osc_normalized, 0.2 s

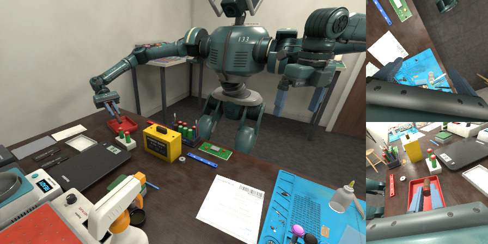R 520 -357 73, 22 85 -48, 97 -26 0, 17. L 401 323 231, 0 -1 -100, -76 65 -1, 110. Base. Camera 950 316 436, -72 -49 -48, -57 82 0

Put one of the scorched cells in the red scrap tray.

[0.012, -0.012, -0.087, 0.000, 0.000, 0.000, 0.84, 0.000, 0.000, 0.000, 0.000, 0.000, 0.000, -1.00, 0.000, 0.000, 0.000]
